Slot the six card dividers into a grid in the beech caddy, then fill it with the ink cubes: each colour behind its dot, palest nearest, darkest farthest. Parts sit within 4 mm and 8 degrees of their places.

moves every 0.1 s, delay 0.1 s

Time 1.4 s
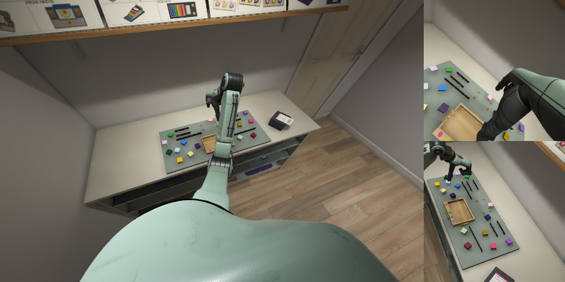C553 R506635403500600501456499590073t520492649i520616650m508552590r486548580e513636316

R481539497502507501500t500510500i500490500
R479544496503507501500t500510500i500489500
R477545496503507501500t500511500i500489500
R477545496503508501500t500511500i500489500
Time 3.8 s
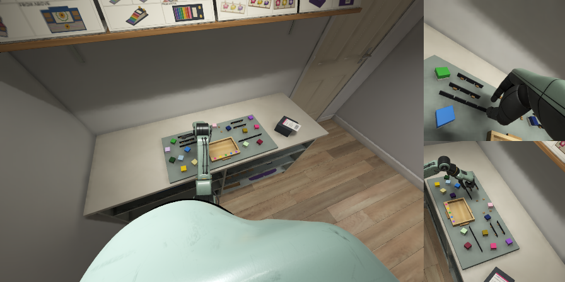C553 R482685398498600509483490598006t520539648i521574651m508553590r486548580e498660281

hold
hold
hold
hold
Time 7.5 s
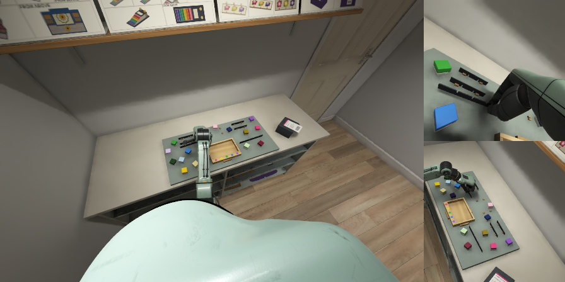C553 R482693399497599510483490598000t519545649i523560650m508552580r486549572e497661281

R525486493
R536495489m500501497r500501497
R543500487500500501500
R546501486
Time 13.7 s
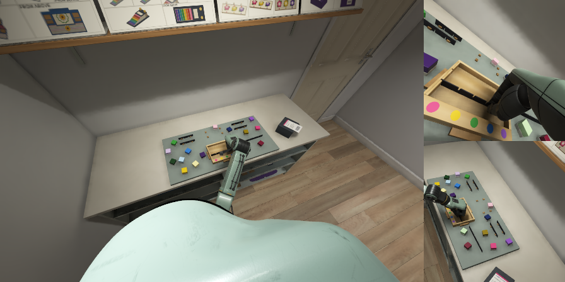C553 R534698384505599510483491598000t520546649i523561650m508554576r486551567e511664271

hold
hold
R499500500t503511497i501495499
R499499500t501504499i500498500
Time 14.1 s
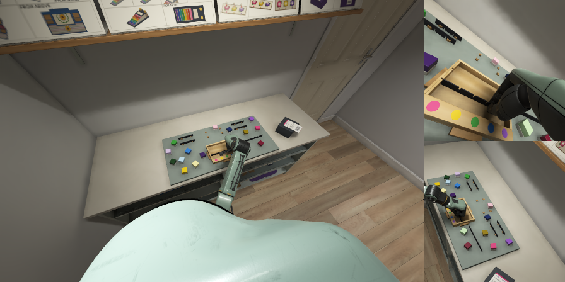C553 R534699384505599510483491598000t520546649i523561650m508554576r486551567e510664271

R500498500t500499500i499500500
Ri500499500
Rt500499500i500501500
R500500500t500499499
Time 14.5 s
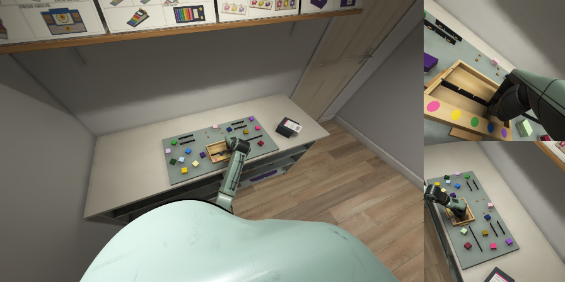C553 R534698384505599510483491598000t519543649i522562650m508554576r486551567e510664271

Rt500497500i499504501
R500499499t500494500i498511501m500499504r500499503
R500492499t500493500i498515500m500498508r500497507
R501483500t500497500i499509499m500498509r500498509
R504477503t500501500i500503498m500499508r500498507
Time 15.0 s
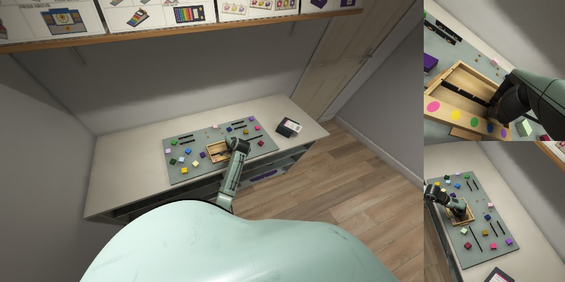C553 R534697384505599510483491598004t519538649i521569652m508553579r486550570e510664271

R509477506t500502500m500500503r500500505
R521484511500500501500t500499500i500502500m500500503r500500503
R532494516500500502500t500499500m500500503r500500502
R540499521500500502500t500501500
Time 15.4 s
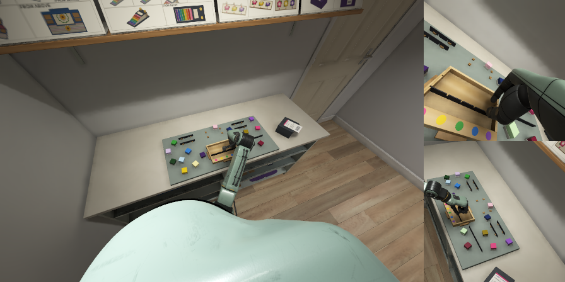C553 R539688386505599510483491598005t519538649i521572650m508552586r486548578e514662277

R545500524500499502500r500500501
R546500524500499502500t500501500m500501501
R546500523
R543500522501500501500
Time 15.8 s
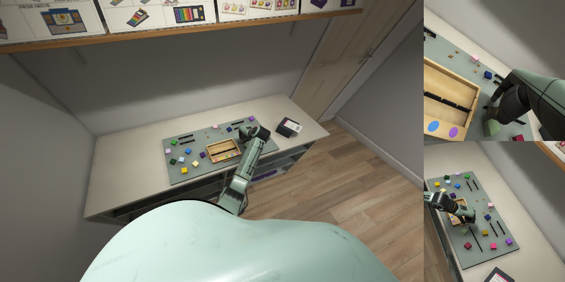C553 R557688396501600509482491598006t519539649i521574650m508552589r486548580e526653289

R541500521501500502500
R537501519
R533501517500500500500
R524504513500500500500
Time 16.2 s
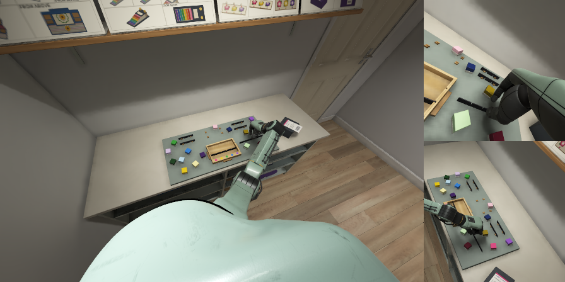C553 R576689406498600510482490598006t519539649i521574650m508553590r486548580e539640300

R514508508501500500500
R505510503
hold
hold
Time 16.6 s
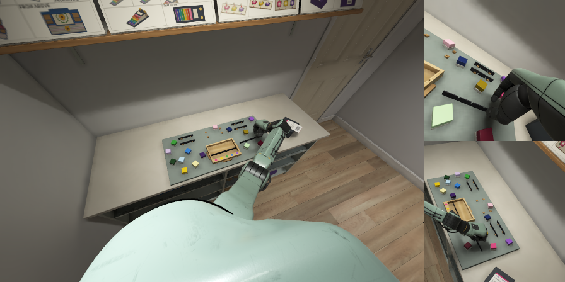C553 R583691410497599510482490598006t519539649i521574650m508553590r486548580e545632306

hold
hold
R502506501
R504512502
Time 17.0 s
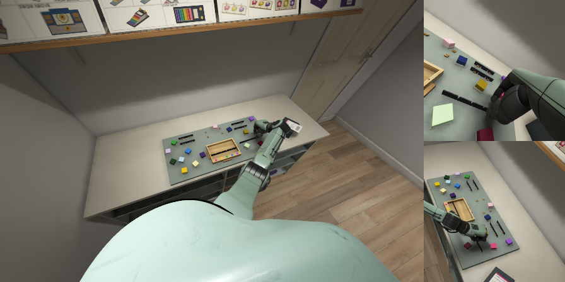C553 R583692410498599510482490598006t519539649i521574650m508553590r486548580e545633305

R503515502
R501514501t500502500i500499500
R500511500t500505500i500496500
R500508499
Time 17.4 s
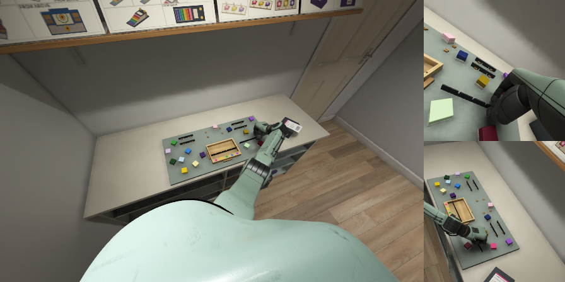C553 R584698410497599510482490598006t519539649i521574650m508553590r486548580e546630307

R499504499t500505500i500496500
Rt500505500i501496500
Rt500505500i501496500
R500500500t500505500i501495500
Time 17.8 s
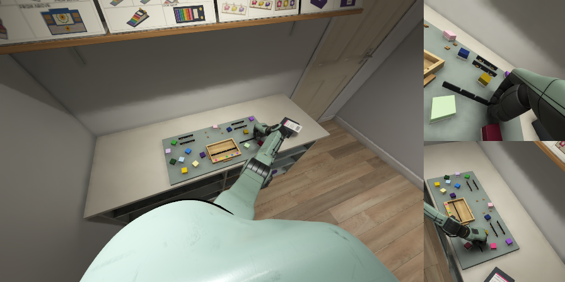C553 R584700410498599510482490598000t520545649i522569650m508553590r486548580e546629307

Rt500504500i500496500
R500500500t500500499
Rt500504498i500496498m500500499r500500499
R500500500t501509497i502492497m500499496r500500496
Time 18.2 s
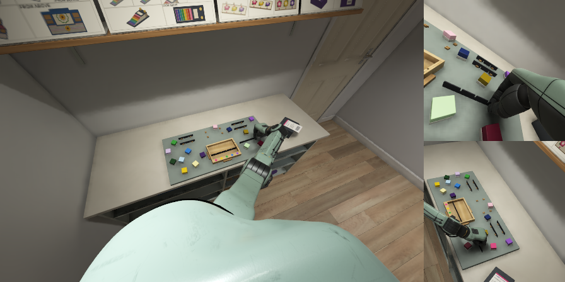C553 R584700410498599510482490598000t520548649i522566651m508553590r486548580e546629307

R500496500t502513496i502490496
R500492500t501512496m500500496r500500496
R500487500m500500496r500500497
R499481500m500500496r500500497
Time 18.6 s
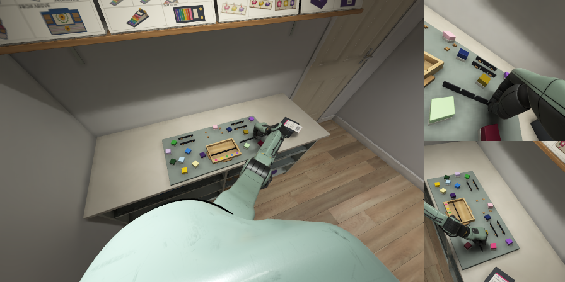C553 R584698410498599510482490598000t520549648i523565650m508552586r486548576e546630307

R493478498m500500496r500501497
R485479495t501510497m500500496r500501497
R473488490
R463495487500501501500m500500496r500501497
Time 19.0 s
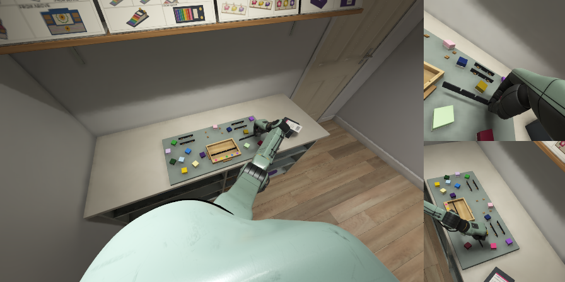C553 R581690409498599510482490598000t519550648i522565650m508552581r486549572e543635304

R457500485
R453501484
R451502483499501501500m500502498r500501498
R451502483
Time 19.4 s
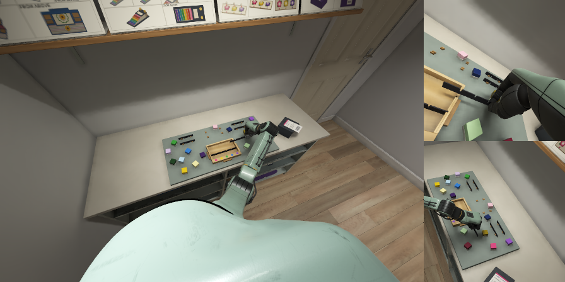C553 R563688403498599511483489598000t519549648i522565650m508552577r486550569e531648295

R451501483
R452501484
R457502486
R464503488499501501500
